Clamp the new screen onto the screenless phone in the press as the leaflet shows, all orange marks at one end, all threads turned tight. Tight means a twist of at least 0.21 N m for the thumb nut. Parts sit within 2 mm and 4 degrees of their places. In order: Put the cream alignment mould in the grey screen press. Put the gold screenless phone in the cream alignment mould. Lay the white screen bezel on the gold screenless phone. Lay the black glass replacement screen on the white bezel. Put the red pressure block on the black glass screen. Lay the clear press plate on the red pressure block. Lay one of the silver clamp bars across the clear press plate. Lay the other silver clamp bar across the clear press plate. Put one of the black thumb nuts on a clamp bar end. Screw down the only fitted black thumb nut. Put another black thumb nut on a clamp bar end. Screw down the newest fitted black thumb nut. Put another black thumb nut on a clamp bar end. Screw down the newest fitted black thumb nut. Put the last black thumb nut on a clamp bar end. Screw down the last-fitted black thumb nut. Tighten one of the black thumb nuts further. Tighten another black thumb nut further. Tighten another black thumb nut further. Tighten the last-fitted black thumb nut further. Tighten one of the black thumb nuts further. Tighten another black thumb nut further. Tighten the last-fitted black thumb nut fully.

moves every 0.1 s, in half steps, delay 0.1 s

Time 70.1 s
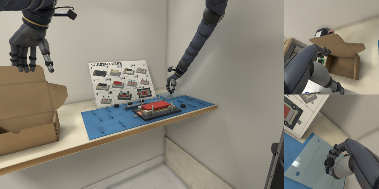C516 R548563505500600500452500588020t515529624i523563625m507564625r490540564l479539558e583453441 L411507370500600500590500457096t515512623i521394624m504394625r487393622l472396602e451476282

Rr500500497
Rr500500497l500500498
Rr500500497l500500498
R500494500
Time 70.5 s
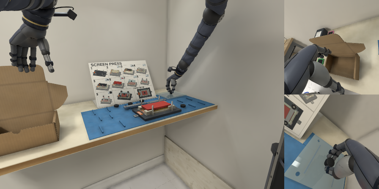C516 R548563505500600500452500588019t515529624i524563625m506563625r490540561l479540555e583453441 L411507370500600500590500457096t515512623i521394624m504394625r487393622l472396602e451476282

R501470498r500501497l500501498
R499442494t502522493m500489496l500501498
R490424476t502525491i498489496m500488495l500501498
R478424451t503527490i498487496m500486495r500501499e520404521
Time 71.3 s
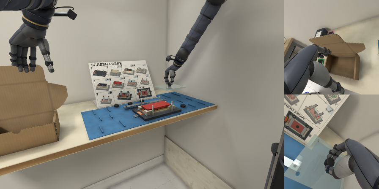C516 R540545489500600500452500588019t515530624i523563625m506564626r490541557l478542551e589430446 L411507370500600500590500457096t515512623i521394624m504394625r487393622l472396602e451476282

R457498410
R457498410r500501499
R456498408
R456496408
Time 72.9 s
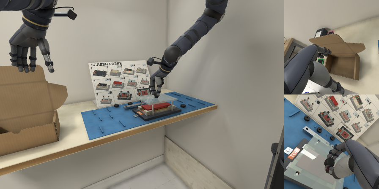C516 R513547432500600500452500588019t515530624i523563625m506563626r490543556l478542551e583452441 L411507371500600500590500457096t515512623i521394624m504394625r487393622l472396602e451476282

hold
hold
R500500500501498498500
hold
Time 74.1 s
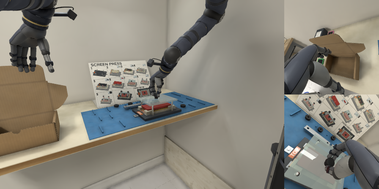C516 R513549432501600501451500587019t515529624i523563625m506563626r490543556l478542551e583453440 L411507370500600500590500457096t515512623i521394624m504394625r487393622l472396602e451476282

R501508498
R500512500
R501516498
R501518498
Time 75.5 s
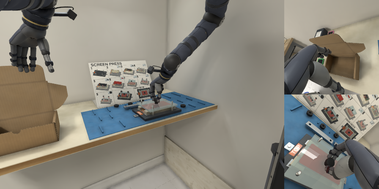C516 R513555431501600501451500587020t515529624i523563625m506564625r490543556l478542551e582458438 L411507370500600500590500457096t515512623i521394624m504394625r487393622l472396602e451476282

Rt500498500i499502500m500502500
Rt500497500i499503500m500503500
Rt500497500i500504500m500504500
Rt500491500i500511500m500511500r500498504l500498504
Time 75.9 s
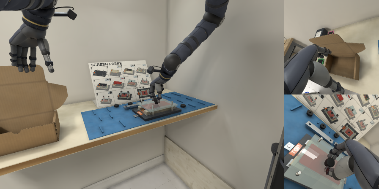C516 R513556431501600501451500587027t515525624i523567625m506567625r490543556l478542551e582458438 L411507370500600500590500457096t515512623i521394624m504394625r487393622l472396602e451476282

Ri501508500m500509500r500499503l500499503
Rt500495500m500505500r500498507l501498505
Rr500499504l500500503
Ri500501500r500500504l500500503
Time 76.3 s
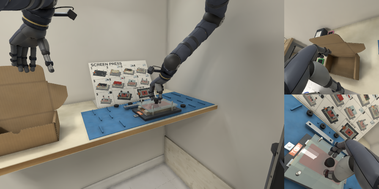C516 R513556431501600501451500587042t515518624i524575625m506575625r490541562l478540556e582458438 L411507370500600500590500457096t515512623i521394624m504394625r487393622l472396602e451476282

Rr500500502l500500502
Rr500500502
Rr500500502l501500501
Rr500500502l501500501
R500496500t500502500i500498500m500498500r500499501l501499502
R493474503t501506499m500497499l500499501
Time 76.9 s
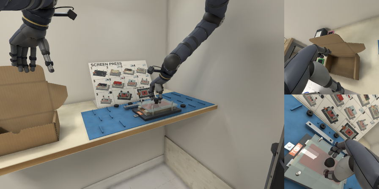C516 R513555431501600501451500587042t515518624i524575625m506575625r490541566l479539559e582458438 L411507370500600500590500457096t515512623i521394624m504394625r487393622l472396602e451476282

R483454510t500502500m500499500
R458462527500502500500t500506499i500498500m500497499
R431480540t500499500i500500501m500500501
R419492549e456518504
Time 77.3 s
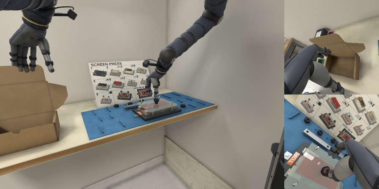C516 R504548437501600501452500588034t515523624i524573625m506572625r490540566l478539559e579456440 L411506370500600500590500457096t515512623i521394624m504394625r487393622l472396602e451476282

R417502550499500502500t500497501e450522502
R421518548m500501500e448532494
R430532542501502503500i500500499e449538487
R452546528e455538481
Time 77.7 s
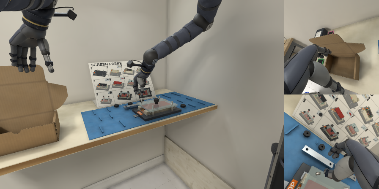C516 R487552447500600500452500588038t515520625i524573626m506573626r490540566l478539559e568463439 L411507370500600500590500457096t515512623i521394624m504394625r487393622l472396602e451476282

R475554515
R492538504
hold
hold
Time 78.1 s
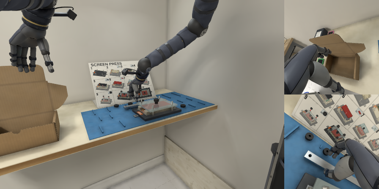C516 R483559449500600500452500588038t515520625i524574625m506574626r490540566l478539559e563468436 L411507370500600500590500457096t515512623i521394624m504394625r487393622l472396602e451476282

hold
R502522501
R502544501
R503544499
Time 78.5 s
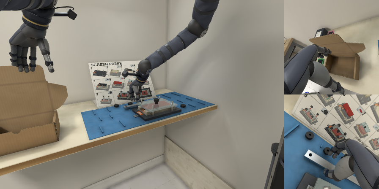C516 R484564449500600500452500588038t515520625i524574625m506574626r490540566l478539559e562470434 L411507370500600500590500457096t515512623i521394624m504394625r487393622l472396602e451476282

R500530500500500500500
R500516500
hold
hold
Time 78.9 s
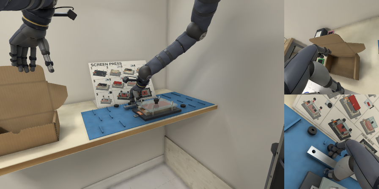C516 R484568449500600500452500588038t515520625i524574625m506574626r490540566l479539559e561472433 L411507370500600500590500457096t515512623i521394624m504394625r487393622l472396602e451476282

hold
Rt500506500i500496501m500494500
R498498499
Rt500506500i500495500m500494500
Rt500505500i500493500m500494500
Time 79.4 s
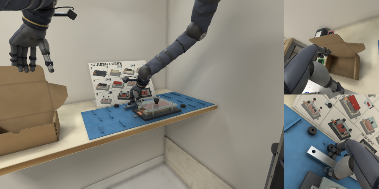C516 R484568449500600500452500588028t515526625i524570626m506568626r490540566l479539559e561472433 L411507370500600500590500457096t515512623i521394624m504394625r487393622l472396602e451476282

Rt500505500i500493500m500494500
Rt500505500i500494500m500497500
Rt500501499i500498499m500498499
Rt501509497i499495498m500495497r500500499l500500499
Rt502517494i499491497m500491496r500500497l501500497
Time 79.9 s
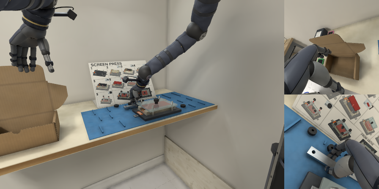C516 R484568449500600500452500588021t515528625i524564626m506564626r490540566l478539559e561472433 L411507370500600500590500457096t515512623i521394624m504394625r487393622l472396602e451476282

Rt502523493i499489497m500490496
Rr500500497l501501497
Rt502521493m499490496r500500497l501501497
Rr500500497
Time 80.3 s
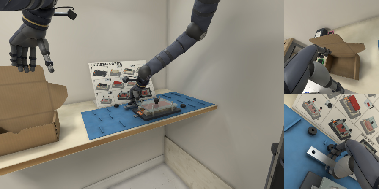C516 R484568449500600500452500588019t515530624i524564626m507564625r490540562l479539556e561472433 L411507370500600500590500457096t515512623i521394624m504394625r487393622l472396602e451476282

Rr500500497l500500498
hold
R500482500r500501497l500500498
R500452500
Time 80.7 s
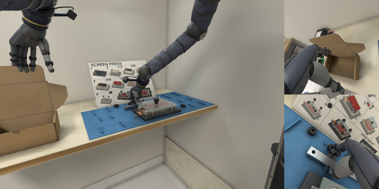C516 R484568449500600500452500588019t515530624i524564626m506564625r490540559l479540553e561472433 L411507370500600500590500457096t515512623i521394624m504394625r487393622l472396602e451476282

R502426497500494500500e524456533
R507412490500484500500i498489496r499501499l500501499e531442540
R512424482500470500500
R518456474498454499500
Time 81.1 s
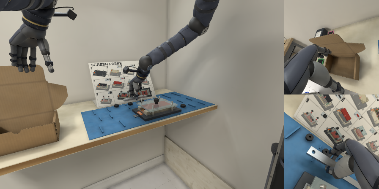C516 R484552448500600501445499584019t515530624i524564625m506564625r490541557l479540552e568461441 L411507370500600500590500457096t515512623i521394624m504394625r487393622l472396602e451476282

R521480469498446499500r500501499l500501499
R521494469500444500500
R521498469500442500500
R521500469500442500500
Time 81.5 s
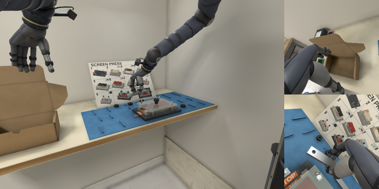C516 R489548441500600501416500555019t515530624i524564625m506564625r490542556l478541551e575452444 L411507370500600500590500457096t515512623i521394624m504394625r487393622l472396602e451476282

R521498469499444502500
R521500469497444501500
R521500469498444499500
R521500469500444500500
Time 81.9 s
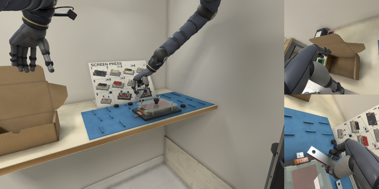C516 R494548434500600500401500514019t515530624i524564625m506564625r490542556l478542551e576446446 L411507370500600500590500457096t515512623i521394624m504394625r487393622l472396602e451476282

R519500469500446500500
R515500474500452500500
R514500476500458500500
R516506477498458499500
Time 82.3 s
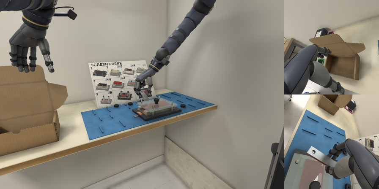C516 R498548428499600501403500475019t515530624i524564625m506564625r490542556l478542551e569439450 L411507370500600500590500457096t515512623i521394624m504394625r487393622l472396602e451476282

R516512477498458499500
R512518486500472500500
R506524495
R504518498
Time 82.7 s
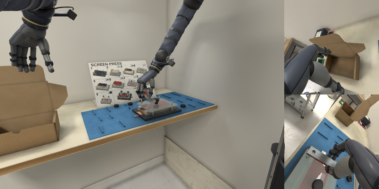C516 R500551424499600500412499453019t515530624i524564625m506564625r490542556l478542551e560436451 L410507370500600500590500457096t515512623i521394624m504394625r487393622l472396602e451476282

hold
hold
hold
R498504499
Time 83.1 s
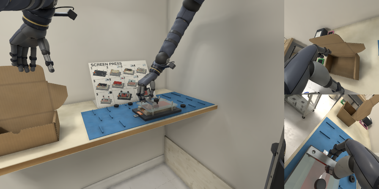C516 R500552424499600500412499453019t515530624i524564625m506564625r490542556l478542551e560437451 L411507370500600500590500457096t515512623i521394624m504394625r487393622l472396602e451476282

R497506501501500498500
R500508500
R502510501
R501516498
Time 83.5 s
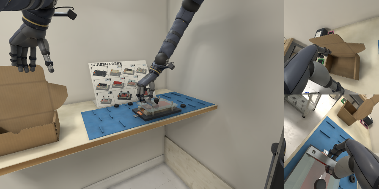C516 R500554424500600500412500453019t515530624i524564625m506564625r490542556l478542551e559439451 L411507370500600500590500457096t515512623i521394624m504394625r487393622l472396602e451476282

R500520500
R500516500
R500508500
hold
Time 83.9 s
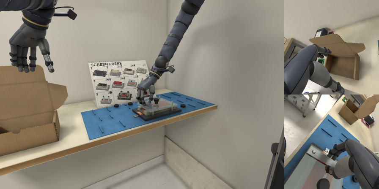C516 R500558424500600500412500453019t515530624i524564625m506564625r490542556l478542551e558441450 L411507370500600500590500457096t515512623i521394624m504394625r487393622l472396602e451476282

hold
R500502500t502516495i498492497m500492497r500501500
Rt501505499i499497499m500497499
Rt500499500i500501500m500501500r500499500
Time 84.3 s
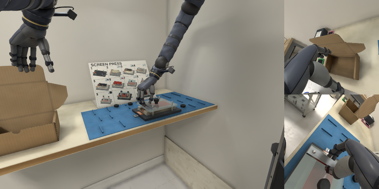C516 R500558424500600500412500453019t516530624i524564625m506564625r490543556l478542551e558441450 L411507370500600500590500457096t515512623i521394624m504394625r487393622l472396602e451476282

Rt500498500i501502500m500502500r500499500
Rt500497500i500503500m500503500
Rt500496500i500503500m500504500
Ri500503500
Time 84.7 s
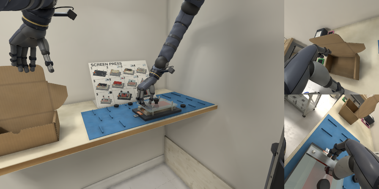C516 R500558424500600500412500453025t515527624i524567625m506567625r490542556l478542551e558442450 L411507370500600500590500457096t515512623i521394624m504394625r487393622l472396602e451476282

R501500498t500496500i500503500m500503500
hold
Ri500501500
Rt500500501
Rt500501500i500499500m500499500
hold
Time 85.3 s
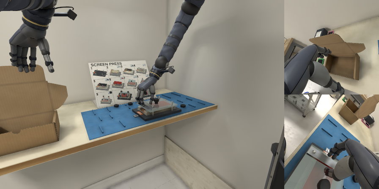C516 R500558424500600500412500453030t515524625i524569625m506570625r490542556l478542551e558441450 L411507370500600500590500457096t515512623i521394624m504394625r487393622l472396602e451476282

R500496500t500496500i500504500m500504500r500499502l500499501
R501470503500504500500t500495500m500504500r500499506l500499503
R503446509500508500500t500496500l501497504
R510452521500522500500l501499506
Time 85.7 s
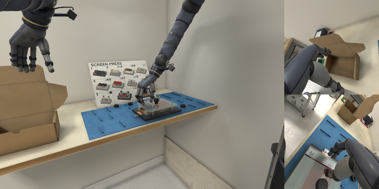C516 R500552425500600500411500455038t515520624i524573625m506573625r490541561l478540553e561437451 L411507370500600500590500457096t515512623i521394624m504394625r487393622l472396602e451476282

R514472533500536500500r500500502l500500504
R517486538501540498500r500500502l500500502
R516494540503540499500r500500502l500500502e566518482
R514498541503540499500r500500502
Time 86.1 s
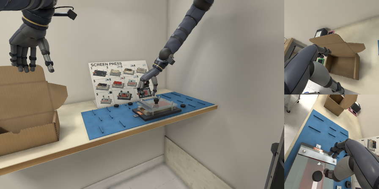C516 R504548433501600501402501482038t515520624i524573625m506573625r490541564l478539558e576438449 L411506370500600500590500457096t515512623i521394624m504394625r487393622l472396602e451476282

R513498545503542499500r500500502
R517498550504550501500r500500502l501500501
R521500555506554499500
R521500555503556499500
